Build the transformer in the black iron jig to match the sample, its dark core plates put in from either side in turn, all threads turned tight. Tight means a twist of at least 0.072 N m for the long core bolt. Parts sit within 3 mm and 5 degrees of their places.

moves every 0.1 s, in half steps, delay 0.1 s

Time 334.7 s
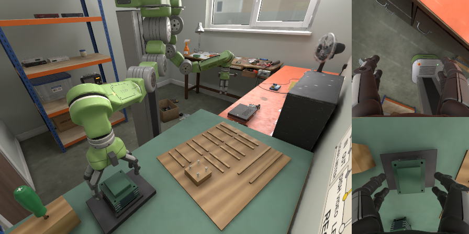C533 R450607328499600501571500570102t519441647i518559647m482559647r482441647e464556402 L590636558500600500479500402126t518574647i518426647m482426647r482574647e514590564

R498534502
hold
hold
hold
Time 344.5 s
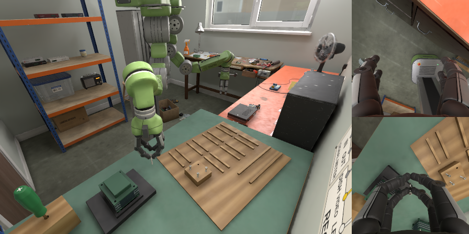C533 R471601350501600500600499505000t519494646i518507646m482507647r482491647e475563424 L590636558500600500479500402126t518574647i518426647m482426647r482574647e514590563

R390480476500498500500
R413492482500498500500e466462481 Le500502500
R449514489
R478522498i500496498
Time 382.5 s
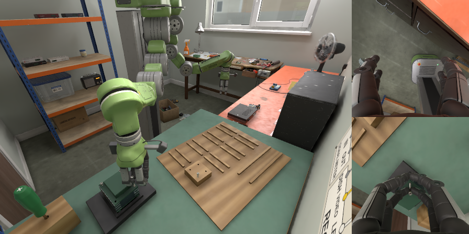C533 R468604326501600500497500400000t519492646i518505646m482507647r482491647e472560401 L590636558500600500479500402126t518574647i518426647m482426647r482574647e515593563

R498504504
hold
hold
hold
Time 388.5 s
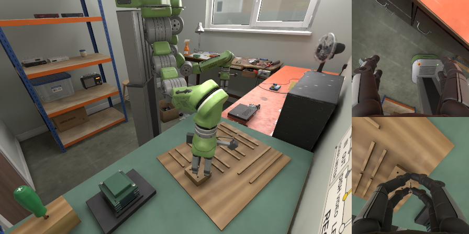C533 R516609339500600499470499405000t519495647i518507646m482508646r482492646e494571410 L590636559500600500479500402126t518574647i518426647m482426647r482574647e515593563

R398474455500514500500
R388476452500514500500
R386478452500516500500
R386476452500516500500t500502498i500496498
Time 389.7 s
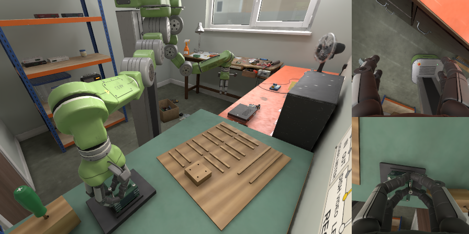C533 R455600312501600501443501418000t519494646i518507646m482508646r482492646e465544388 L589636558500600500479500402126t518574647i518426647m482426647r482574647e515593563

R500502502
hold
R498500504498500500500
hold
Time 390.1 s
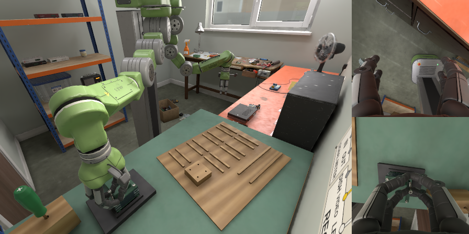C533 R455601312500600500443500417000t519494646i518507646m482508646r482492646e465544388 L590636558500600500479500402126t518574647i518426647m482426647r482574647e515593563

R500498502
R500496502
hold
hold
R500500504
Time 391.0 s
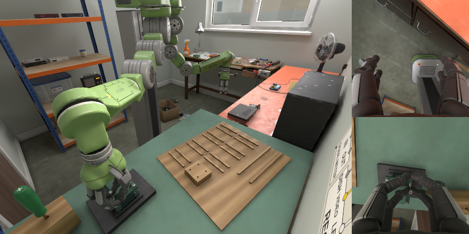C533 R455603312500600499443500418000t519494646i518507646m482508646r482492646e465546389 L590636558500600500479500402126t518574647i518426647m482426647r482574647e515593563

hold
Ri500497499
hold
hold
R498500504
R497500506
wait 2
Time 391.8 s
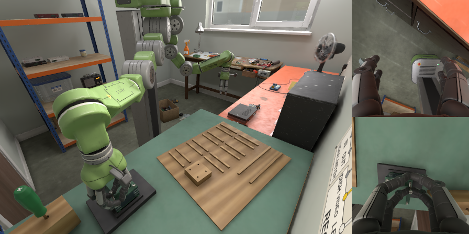C533 R455603312500600500443500417000t519494646i518507646m482508646r482492646e465547389 L590636558500600500479500402126t518574647i518426647m482426647r482574647e515593563

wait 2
R498500504
R498502504
R500504504
R500504502
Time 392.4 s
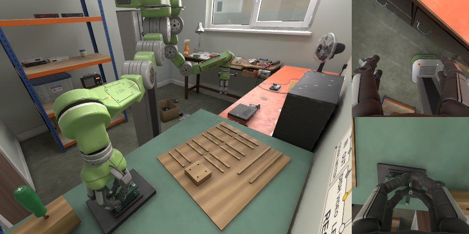C533 R455603312500600500443500418000t519494646i518507646m482508646r482492646e465547389 L590636558500600500479500402126t518574647i518426647m482426647r482574647e515593563

R500504502
Rt500503499
hold
hold
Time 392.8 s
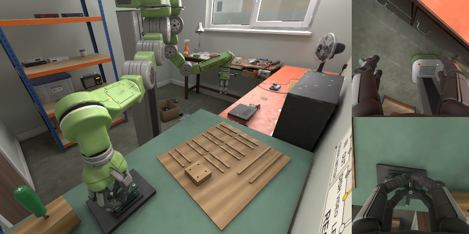C533 R455605312500600500443500418000t519494646i518507646m482508646r482492646e465547389 L590636558500600500479500402126t518574647i518426647m482426647r482574647e515593563

hold
R497504506
R497512508
hold
hold
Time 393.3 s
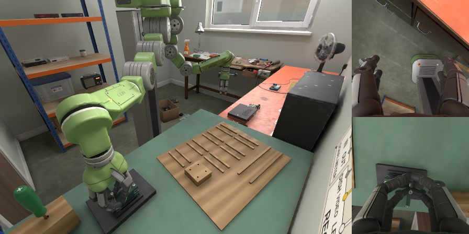C533 R455606313500600500443500418000t519494646i518507646m482508646r482492646e465549390 L590636558500600500479500402126t518574647i518426647m482426647r482574647e515593563

Rt500502499
Rr500504499
Ri500497499m500496499r500503499
Rt500499499i500500499m500499499r500501499
Rt500494500i500505500m500504500r500496500
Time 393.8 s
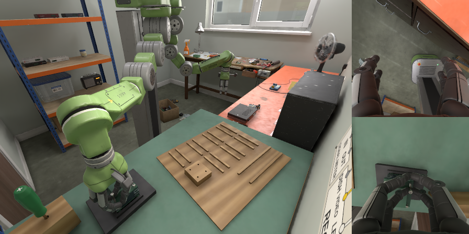C533 R455606313500600500443500418000t519494646i518507646m482508647r482492646e465549389 L590636558500600500479500402126t518574647i518426647m482426647r482574647e515593563

Rt500491501i500508501m500506500r500493501
Rm500506500r500493501
Rr500493501
hold
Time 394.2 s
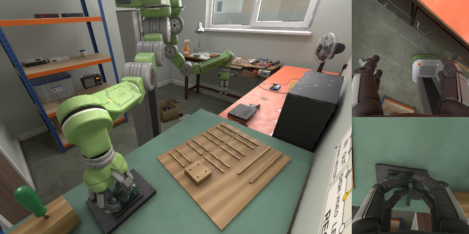C533 R455606313500600500443500418012t519486647i518514647m482513646r482488646e465549389 L590636558500600500479500402126t518574647i518426647m482426647r482574647e515593563

Rr500496500
hold
hold
R500484504r500498501
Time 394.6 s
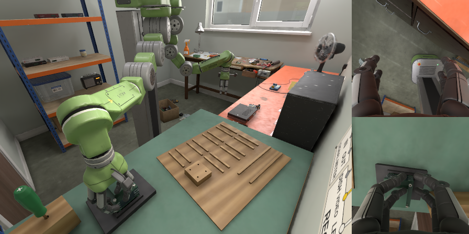C533 R455606313500600500443500418014t519485647i518515647m482515646r482484646e465548389 L590636558500600500479500402126t518574647i518426647m482426647r482574647e515593563

R500468504
R498462502r500501501
R498468504r500502500
R498480504
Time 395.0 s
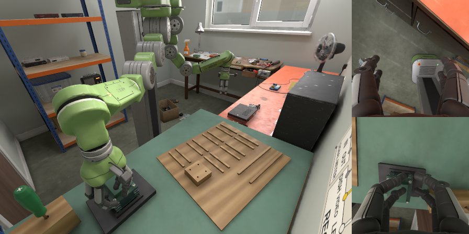C533 R455600312500600499443499417014t519485647i518515647m482515646r482483647e465547389 L590636558500600500479500402126t518574647i518426647m482426647r482574647e515593563

hold
Rr500501500
hold
R499496508 L499500506
R501494528 L498500524500494500500
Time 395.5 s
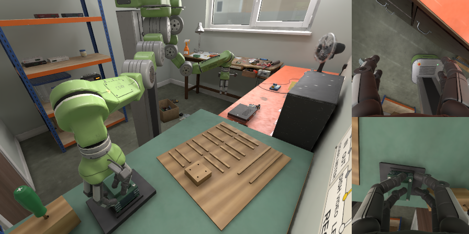C533 R455599312500600500443500418014t519485647i518515647m482515646r482484647e465546389 L590636558500600500479500402126t518574647i518426647m482426647r482574647e515593563

R505492553 L498498548500486500500
R509490579 L497496574500478500500
R510488591 L497496596500472500500
R509488581 L498496608500468500500
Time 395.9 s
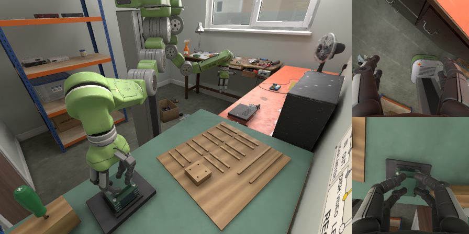C533 R457598325500600498444499417014t519485647i518515647m482515646r482485647e467561400 L589635570500600500491500400126t518574647i518426647m482426647r482574647e515592566

R507490559 L498496612500468500500
R503496532 L496496608502470500500
Re501480510 L497496596502472500500e520502526
L497496574502478500500
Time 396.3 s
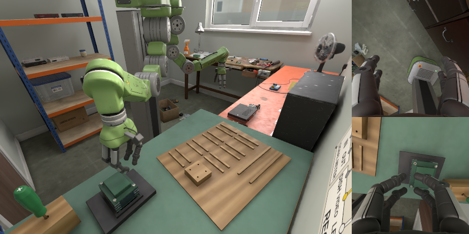C533 R458596335500600498443499418014t519485647i518515647m482515646r482485647e467563407 L589635591500600499512499401126t518574647i518426647m482426647r482574647e517591571

L497496552502484500500
L497498528
hold
hold
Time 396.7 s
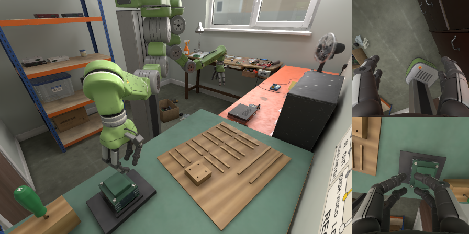C533 R458596335500600499443500418014t519485647i518515647m482515646r482485647e467560407 L589634603500600500524500403126t518574647i518426647m482426647r482574647e520591575

hold
B497499496
B489494484
B477489468
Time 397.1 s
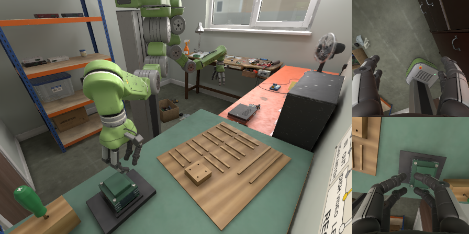C533 R457596335500600499443500418014t519485647i518515647m482515646r482485647e467560407 L589634602500600500524500403126t518574647i518426647m482426647r482574647e520591574

B464484453
B455480442
B450478434
B448478431
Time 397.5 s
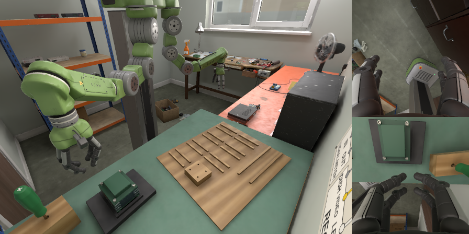C533 R411596335500600499431499427014t519485647i518515647m482515646r482485647e425560405 L582634579500600500509500400126t518574647i518426647m482426647r482574647e507591560

B450479434
B456481441
B465485452
B476489466
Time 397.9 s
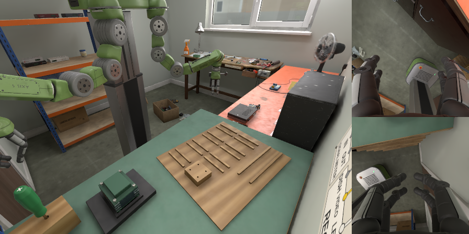C533 R354597345500600499419500442014t519485647i518515647m482515646r482485647e385560411 L568634553500600500490500401126t518574647i518426647m482426647r482574647e494591549

B488494483
hold
hold
hold
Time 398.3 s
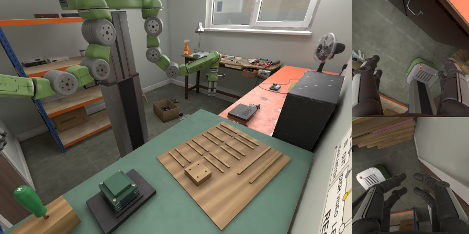C533 R341597350501600499416500445014t519485647i518515647m482515646r482485647e378560413 L565634547500600500485500401126t518574647i518426647m482426647r482574647e491591547

L500500502
hold
hold
hold
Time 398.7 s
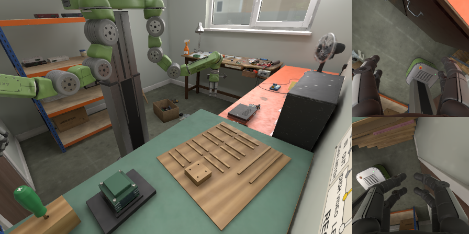C533 R343596349500600499416500445014t519485647i518515647m482515646r482485647e379560412 L566635547500600500485500401126t518574647i518426647m482426647r482574647e491591547

hold
hold
R515482493498490502500m500501501
R528466482496476504500t500494500i500506500m500506501r500494500e516474495 Le500502500
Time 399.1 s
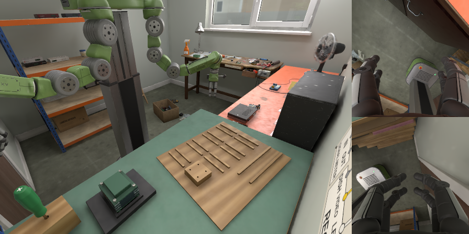C533 R342596349500600499416500445014t519485647i518515647m482515646r482485647e379560412 L566634547500600500485500401126t518574647i518426647m482426647r482574647e491591547

R549460468493458507500t500488500i500512500m500512500r500488500e531468495 Le500504500
R568462454491442511500t500484500i500516500m500516500r500484500e541478492
R583464445491432513500t500483500i500518500m500518500r500482500e547486486 Le500502500
R588464442491428515500t500486500i500516500m500516500r500484500e548490480
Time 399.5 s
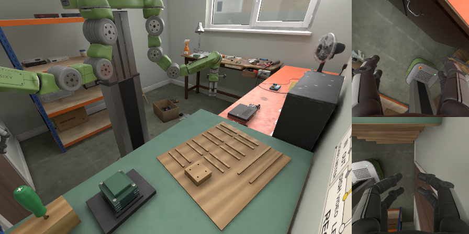C533 R352589342495600494436493424036t519473647i518525647m482525647r482475647e385555411 L565634547500600500485500401126t518574647i518426647m482426647r482574647e491592547

R586464441492428517500e548490480
R583462443492428519500r500495499e548484480
R583464443494430522500e548480480 Le500500500
R583464443496430524500
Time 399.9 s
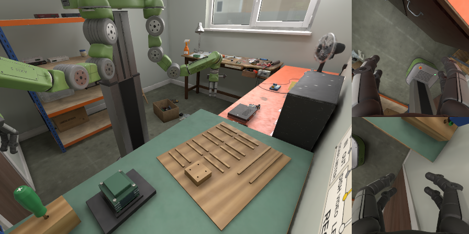C533 R371582328488598484486483402065t519460647i518541647m482541647r482460647e395552407 L566634547500600500485500401126t518574647i518426647m482426647r482574647e491592547

R585464443498430524500
R585464443498432526500
R585470443499432528500
R583480445499434530500
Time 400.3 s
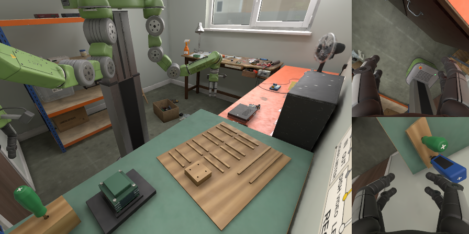C533 R389574315481595475540484410066t519459647i518541647m482541647r482459646e405547401 L566634547500600500485500401126t518574647i518426647m482426647r482574647e491592547

R575514451499442528500
R560548459502452522500
R534560477501472514500
R513552493497488506500
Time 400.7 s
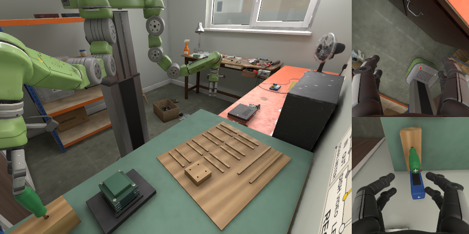C533 R405577303474591467576498436066t519459647i518541647m482541647r482459646e415546397 L566635547500600500485500401126t518574647i518426647m482426647r482574647e491592547

R500532502
hold
R498498504
hold
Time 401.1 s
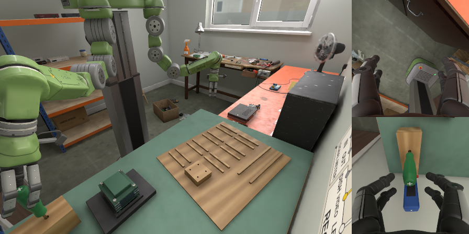C533 R407584302474590465580500440066t519459647i518541647m482541647r482459646e416550398 L566634547500600500485500401126t518574647i518426647m482426647r482574647e491592547

R498500500t500503500i500497500m500497500r500503501
R487506485t500502499i500497499r500503500
R473512467502500500500t500503499i500496499m500496499r500504500
R466518457t500501500i500499500m500499500r500501500
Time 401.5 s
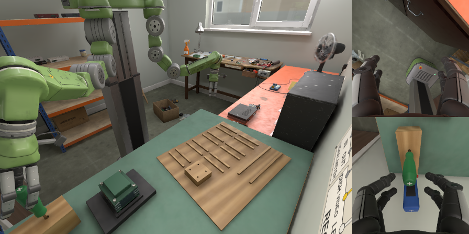C533 R406585300474590465580500440062t519461647i518539647m482539647r482461647e416550397 L566635547500600500485500401126t518574647i518426647m482426647r482574647e491592547

R464520457t500503500i500497500m500496500r500504500
R467518463t500501500i500499500m500499500r500501500
R474512472
R485506485r500499500
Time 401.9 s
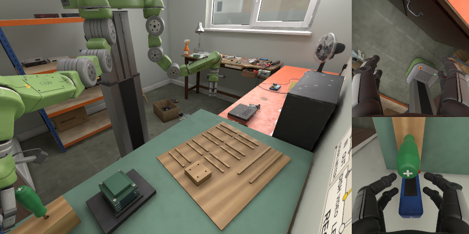C533 R399590291474590467580501440057t519464646i518537646m482536647r482464647e412543389 L566634547500600500485500401126t518574647i518426647m482426647r482574647e491592547

R496500498
hold
hold
Rt500502500i500497500m500497500r500503500
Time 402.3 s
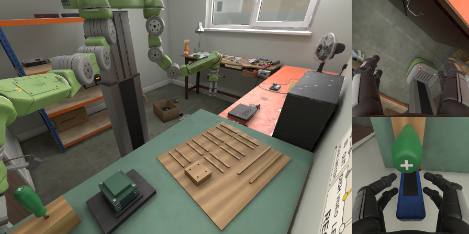C533 R397591289474590466580500440057t519464646i518537646m482537646r482463647e411541387 L566634547500600500485500401126t518574647i518426647m482426647r482574647e491592547

Rt500508500i500492500m500492500r500508500
Rt500512500i500488500m500488500r500512500
Rt500508500i500492500m500492500r500508500
Rt500506499i500490498m500490498r500510498
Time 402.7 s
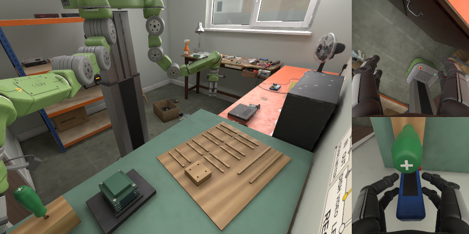C533 R397591289474590466580500440040t519472646i518528647m482528647r482472647e411541387 L566634547500600500485500401126t518574647i518426647m482426647r482574647e491592547

Rt500514496i500478493m500478493r500522493
Rt500524491i500466486m500466486r500533486
Rt500524490i500466485m500466485r500534485
R500492504
R500472502
R500450502
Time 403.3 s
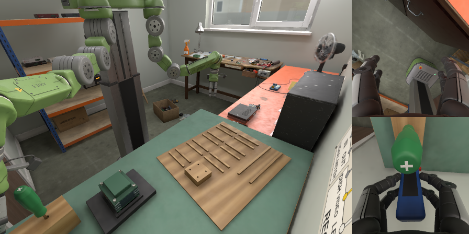C533 R397591289474590466580501440035t519474646i518526646m482526646r482474646e411541387 L566634547500600500485500401126t518574647i518426647m482426647r482574647e491592547

R500434504
R499426506
R502422504
R514428503500502500500
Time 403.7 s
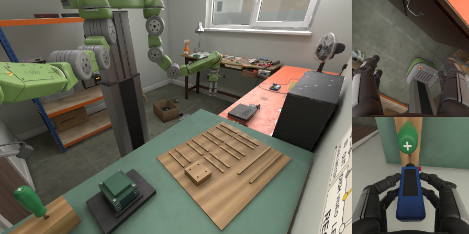C533 R397579289474590466580500440035t519474646i518526646m482526646r482474646e411536387 L566634547500600500485500401126t518574647i518426647m482426647r482574647e491592547

R556450501500504500500
R600472503500504500500
R623484519500506500500
R623482537498506500500e565498518 Le502502500
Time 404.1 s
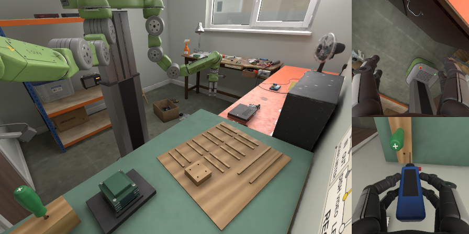C533 R408569288473590467579500438035t519474646i518526646m482526646r482474646e418527385 L565634547500600500485500401126t518574647i518426647m482426647r482574647e491592547

R609482564498506500500
R591482586500508500500
R567484608500508500500
R543484620500508500500
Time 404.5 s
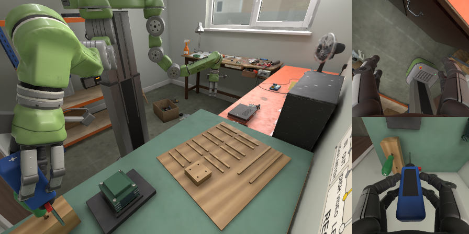C533 R432566300472590467575500434035t519474646i518526646m482526646r482474646e430532392 L566635547500600500485500401126t518574647i518426647m482426647r482574647e491592547

R521488622502506500500
R506492613502506500500
R497514578
R496530540
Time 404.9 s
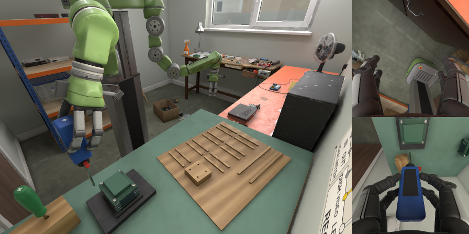C533 R439564324471590467573498431035t519474646i518526646m482526646r482474646e432542410 L566634547500600500485500401126t518574647i518426647m482426647r482574647e491592547

R497524514
R496510504
R496498502502502500500
hold
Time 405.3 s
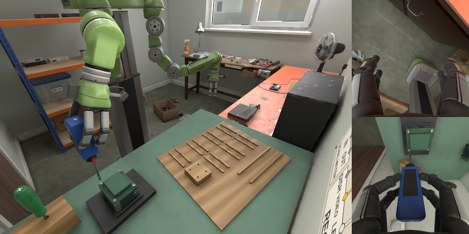C533 R439569329470590468572499431035t519474646i518526646m482526646r482474646e431546414 L566635547500600500485500401126t518574647i518426647m482426647r482574647e491592547

hold
hold
hold
R498498502
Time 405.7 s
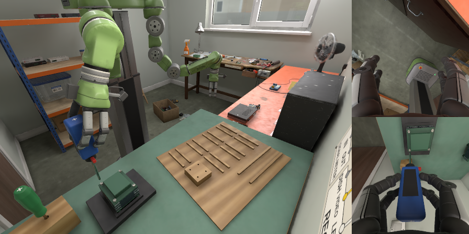C533 R438568329470590469572500430035t519474646i518526646m482526646r482474646e431546414 L566634547500600500485500401126t518574647i518426647m482426647r482574647e491592547

R498500502
hold
hold
hold
R498506504
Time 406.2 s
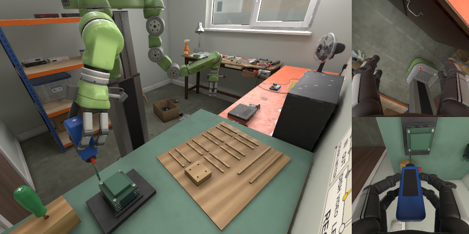C533 R438569329470590469572500430035t519474646i518526646m482526646r482474646e431546414 L566634547500600500485500401126t518574647i518426647m482426647r482574647e491592547

R498518504498500502500
R498518504
R498512504
R498510504
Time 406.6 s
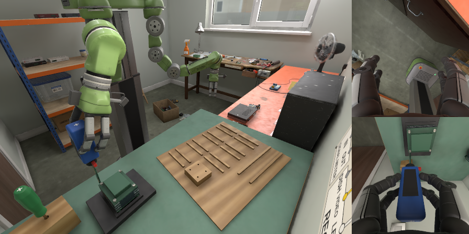C533 R438572329469590468572500430035t519474646i518526646m482526646r482474646e431549414 L566634547500600500485500401126t518574647i518426647m482426647r482574647e491592547

R498514504
R500514502
hold
hold
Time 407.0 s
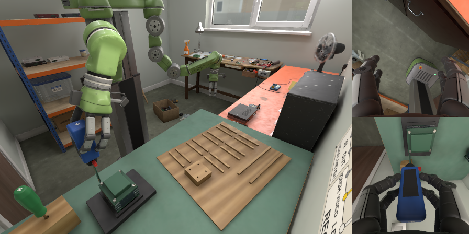C533 R438573330469589467572499430035t519474645i518526646m482526646r482475646e431550415 L566635547500600500485500401126t518574647i518426647m482426647r482574647e491592547

hold
R496514500
hold
hold
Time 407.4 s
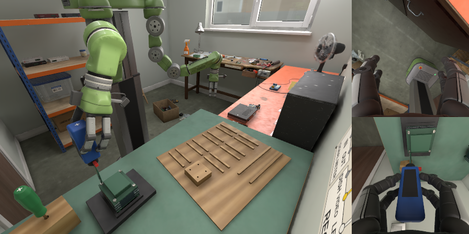C533 R438573330470589467572499430035t519474645i518526646m482526646r482474646e431550415 L566635547500600500485500401126t518574647i518426647m482426647r482574647e491592547

R496514502
hold
hold
R498514498
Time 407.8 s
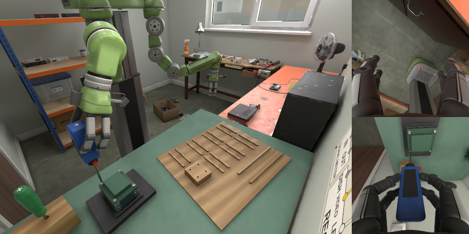C533 R438573330469589467572499430035t519474645i518525645m482526646r482474646e431550415 L566635547500600500485500401126t518574647i518426647m482426647r482574647e491592547

hold
hold
R496514502
hold
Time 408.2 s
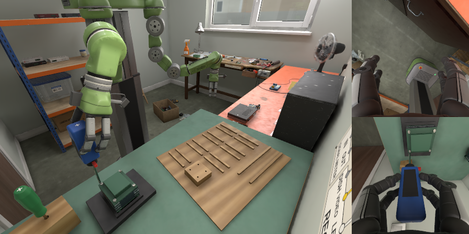C533 R438573330469589467572499430035t519474645i518525646m482526646r482474646e430550415 L566635547500600500485500401126t518574647i518426647m482426647r482574647e491592547

R498514500
hold
hold
Re495496508 Le500492498
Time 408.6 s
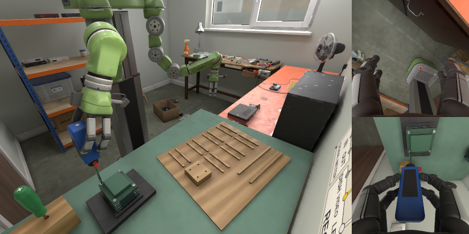C533 R438573330470589467572499430035t519474645i518525645m482526646r482474646e431550415 L566635547500600500485500401126t518574647i518426647m482426647r482574647e491592547

R496514502
hold
hold
hold
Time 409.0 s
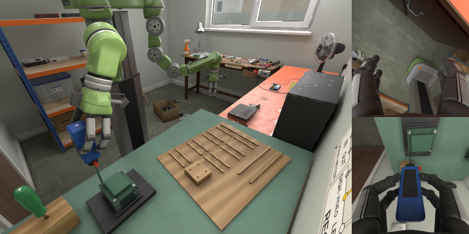C533 R438573330469589467572499430035t519474645i518525645m482526646r482474646e430549415 L566635547500600500485500401126t518574647i518426647m482426647r482574647e491591547

R496514500
hold
R496514502
hold
